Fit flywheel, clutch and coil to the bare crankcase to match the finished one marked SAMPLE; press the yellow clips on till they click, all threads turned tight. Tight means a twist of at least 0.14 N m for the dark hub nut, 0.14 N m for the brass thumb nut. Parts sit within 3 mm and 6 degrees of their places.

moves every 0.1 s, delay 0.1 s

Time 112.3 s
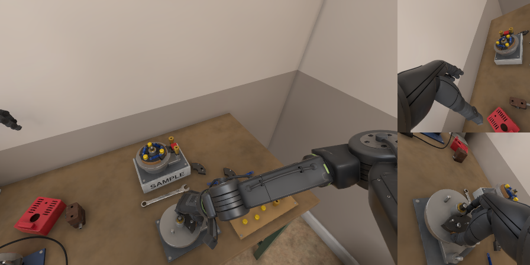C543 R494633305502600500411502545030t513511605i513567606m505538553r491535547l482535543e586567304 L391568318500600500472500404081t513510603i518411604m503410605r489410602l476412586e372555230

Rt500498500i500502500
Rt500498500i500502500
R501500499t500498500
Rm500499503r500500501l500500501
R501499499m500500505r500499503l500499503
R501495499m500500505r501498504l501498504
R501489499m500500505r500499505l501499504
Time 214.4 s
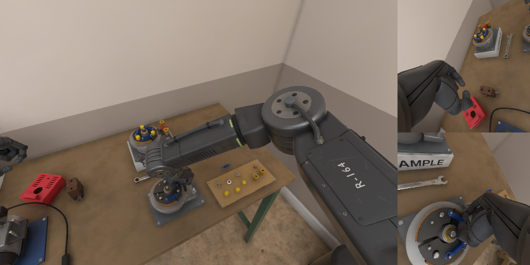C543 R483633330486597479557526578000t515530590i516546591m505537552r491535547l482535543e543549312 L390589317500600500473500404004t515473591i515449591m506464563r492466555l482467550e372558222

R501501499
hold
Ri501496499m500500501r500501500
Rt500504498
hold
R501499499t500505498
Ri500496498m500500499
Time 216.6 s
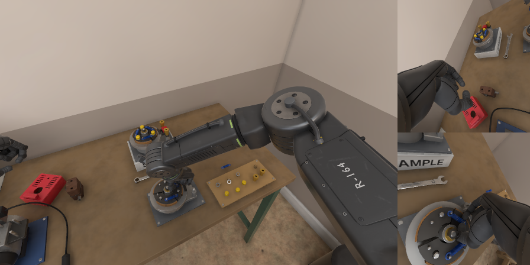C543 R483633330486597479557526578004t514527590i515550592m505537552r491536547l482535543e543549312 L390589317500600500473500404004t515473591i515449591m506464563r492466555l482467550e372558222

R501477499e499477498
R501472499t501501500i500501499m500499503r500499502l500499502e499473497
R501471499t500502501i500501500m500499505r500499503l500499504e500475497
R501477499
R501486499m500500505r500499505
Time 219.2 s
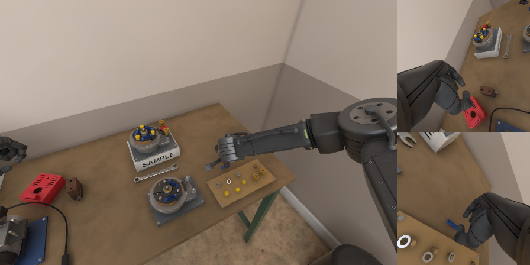C543 R527640361528596507465503594008t514524591i514554592m505536562r492534555l482533550e581556307 L390589317501600500473500404004t515473591i515449591m506464563r492466555l482467550e372558222

R513509507
hold
R502501501501499500500
hold
hold
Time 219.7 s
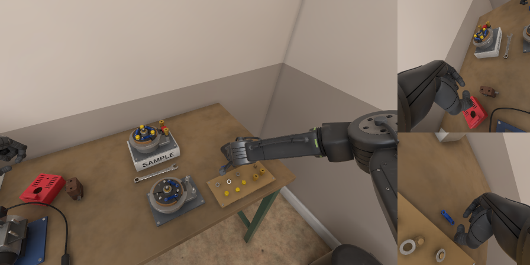C543 R532643364528595513456501590008t514524591i514554592m505536562r492534555l482533550e583558306 L390589317500600500473500404004t515473591i515449591m506464563r492466555l482467550e372558222

R501499499
R501502499
R501506500
R501512500
R501516500
R500517500
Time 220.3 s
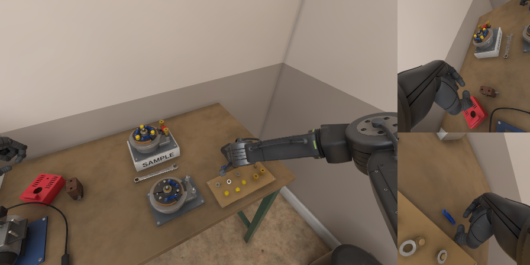C543 R532646365528595513456501590008t514524591i514554592m505536562r492534555l482533550e583560306 L390589317500600500473500404004t515473591i515449591m506464563r492466555l482467550e372558222

R500514500
R501509499
R501504499
hold
hold
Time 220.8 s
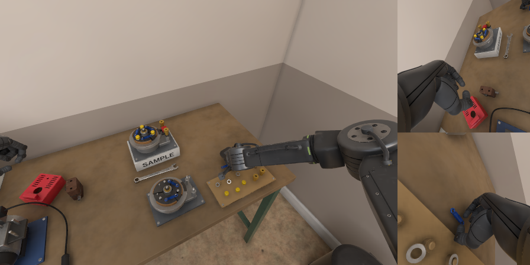C543 R532650365528595513456501590008t514524591i514554592m505536562r492534555l482533550e582563306 L390589317500600500473500404004t515473591i515449591m506464563r492466555l482467550e372558222

hold
Rt501505500i501495500
hold
Ri501494500
Ri501494500
Ri500495500
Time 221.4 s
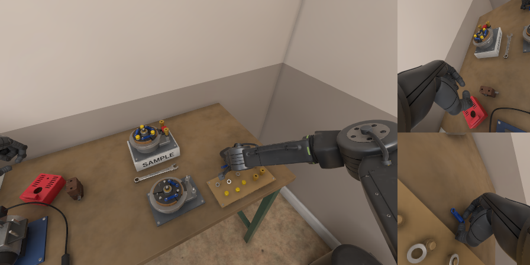C543 R531650365528595513456501590002t514528591i515549592m505536562r492534555l482533550e582563306 L390589317500600500473500404004t515473591i515449591m506464563r492466555l482467550e372558222

R501500499t501500500i500499500
Rt501501498i500498498l500500499
Rt501504497i501496497m500500498r500500498l501500498
Ri501495497m500500497
Rt501505498i501494497r500500497l501500498
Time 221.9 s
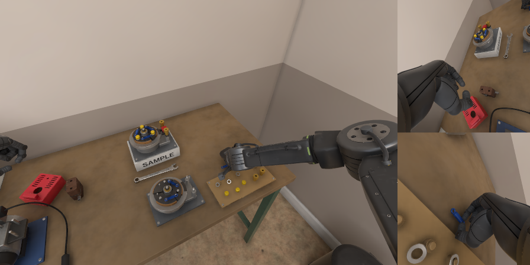C543 R531650365528595513456501590000t514528590i516547592m506536561r492534554l482533549e582563306 L390589317500600500473500404004t515473591i515449591m506464563r492466555l482467550e372558222

Rt501504499i501496498m500500497l501500498
Rt500502500i500497500m500500497r500500498l500500498
Ri500498500r500500498
Ri500498499m500501499r500501498l500501499
R501499499t501502499
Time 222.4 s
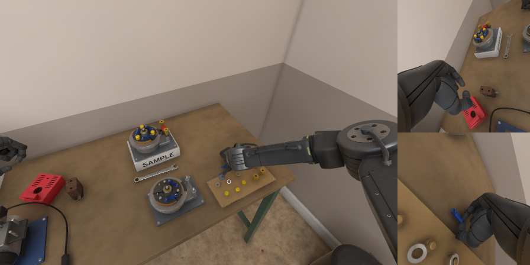C543 R531650365528595513456501590000t514528590i516546592m506536556r492533551l482533546e582563306 L390589317500600500473500404004t515473591i515449591m506464563r492466555l482467550e372558222

R501494499
R500488498500499500500
R494482495500496500500
R487477491499492500500
R476476486497486499500
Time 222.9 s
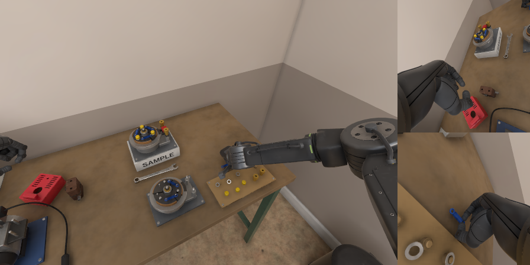C543 R530647364528595514454501589001t515528590i516546592m506537556r492534550l482534546e583560306 L390589317500600500473500404004t515473591i515449591m506464563r492466555l482467550e372558222

R466477480496482498500e489478506
R456477475495477497500e481476509
R450477471495475496500e475474509 Le500499501
R446475469495473496500e470473509
R445476468496472495500t500504498i501497498e466473508
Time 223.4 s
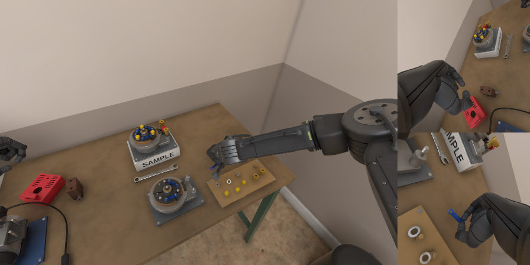C543 R514637355527595516430508571001t515528590i516546592m506537556r492534550l482534546e576550309 L390589317500600500473500404004t515473591i515449591m506464563r492466555l482467550e372558222

R444476468496472495500i501496498m500500499r500501499l500500499e461473507
R444476468496472495500t500505498e460474505
R444476467496472495500i501495498m500500498r500501498l500501498e464486504
R444478467497472495500m500500498e469502504
R446484468498473495500t501506498r500501498e474515504
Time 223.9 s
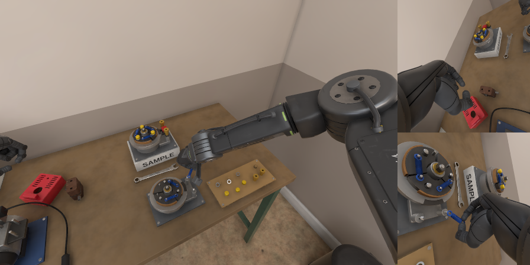C543 R490627342527594522409517537000t514529590i516545592m506537555r492535549l482534544e561542311 L390589317500600500473500404004t515473591i515449591m506464563r492466555l482467550e372559222

R450491470498475495500m500501498l500500499e470516503
R458501475499478495500t501505498m500501499 Le500499502
R465509479499482496500i500495497
R477514486500488498500
R488517491500493499500
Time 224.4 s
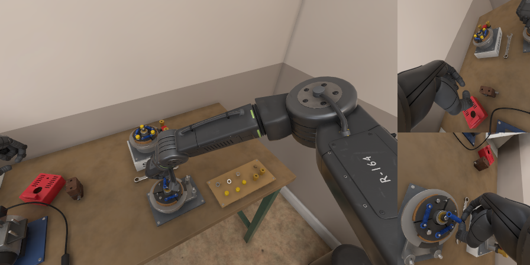C543 R472625332526592529403525508000t514529591i516545592m506538553r492536547l482535543e550546312 L390589317500600500473500404004t515473591i515449591m506464563r492466555l482467550e372559222

R497512496500496500500t502505498i501496498
R500507498t502503499i501497499m500499501r500500501l500500501
Ri500498499m500499502r500499502
Rm500499503l501499502
Rr500499502
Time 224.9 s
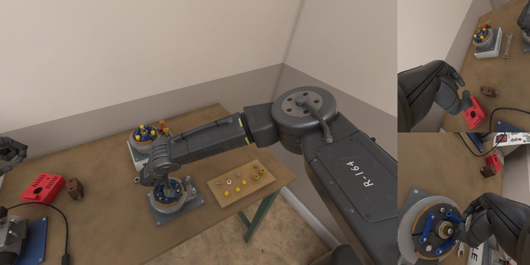C543 R469630330525592530403526501000t514528591i516545592m506537554r492535549l482535544e547550312 L390589317500600500473500404004t515473591i515449591m506464563r492466555l482467550e372559222

R501499499
hold
R501500500
R501501500
R501502499
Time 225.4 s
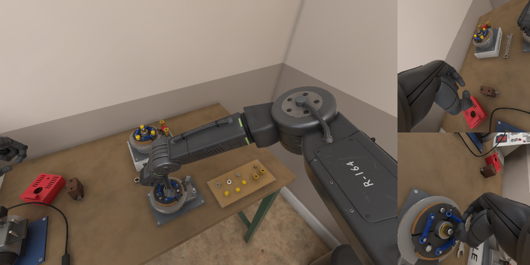C543 R469630331525592530403526501000t514528591i516545592m506537556r492535550l482534545e547550312 L390589317500600500473500404004t515473591i515449591m506464563r492466555l482467550e372559222

R501503499
R501504499
R501504499
R501503499
R501502499
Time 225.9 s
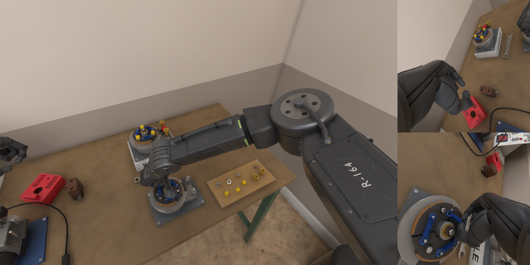C543 R469632331525592530403526501000t514528591i516545592m506537556r492535550l482534545e547551312 L390589317500600500473500404004t515473591i515449591m506464563r492466555l482467550e372559222

R501502499
hold
hold
hold
Rt501503499m500500501l500500501
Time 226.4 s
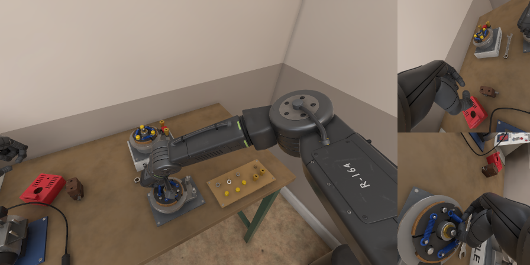C543 R469632331525592530403526501000t514528591i516546592m506537556r492535550l482534545e547551312 L390589317500600500473500404004t515473591i515449591m506464563r492466555l482467550e372559222

Rt500501500i500499500l500500501
Rt500499500i500501500m500500499l500500499
Rm500500499l500500499
Rt501497500i500502500
Rt501497500i500503500
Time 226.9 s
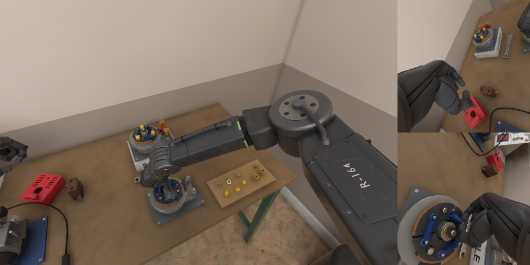C543 R469632331525592530403526501002t513527591i516546592m506537556r492535550l482534545e547551312 L390589317500600500473500404004t515473591i515449591m506464563r492466555l482467550e372559222

hold
Rt500499500i499503500
R501498499t500501500
R501494499t500502500
R501489499i500501500m500500501l500500501
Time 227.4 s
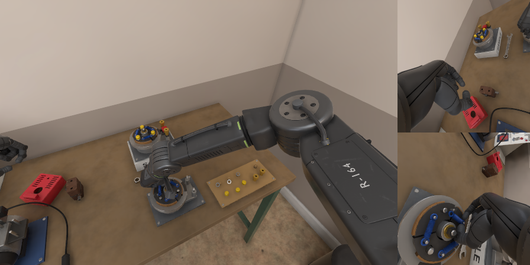C543 R469632331525592530403526501006t514525591i515550592m506537556r492535550l482534545e547551312 L390589317500600500473500404004t515473591i515449591m506464563r492466555l482467550e372559222

R501482499i500502500m500500503r500500502l500500503
R501476499i500501500m500500505r500499503
R501473499t500501500m500500505r500498503l500499503
R501474499r500499502
R501482499r500500502l500500501
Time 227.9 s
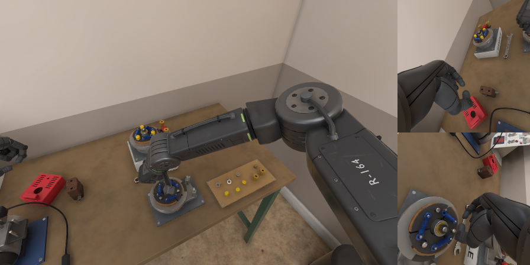C543 R469625331524592530403525501005t514527591i515552592m506537560r492534553l482533548e548547312 L390589317500600500473500404004t515473591i515449591m506464563r492466555l482467550e372559222

Rl500500501
hold
Rm499500501
hold
hold
R502504499491495507500t500497500i499502500
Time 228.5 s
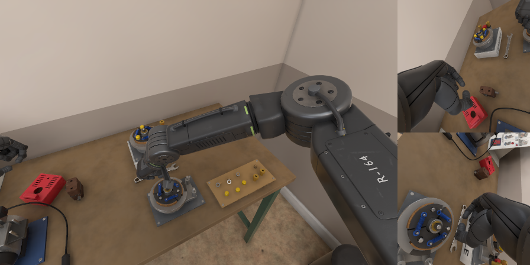C543 R469621331525592530403526501004t514528591i515552592m505537562r492534555l482533550e549545312 L390589317500600500473500404004t515473591i515449591m506464563r492466555l482467550e372559222

R503509500482490513500
R504513502475486518500t500498500i500502500
R504514503474486519500
R503510502481490514500
R501505500489494508500
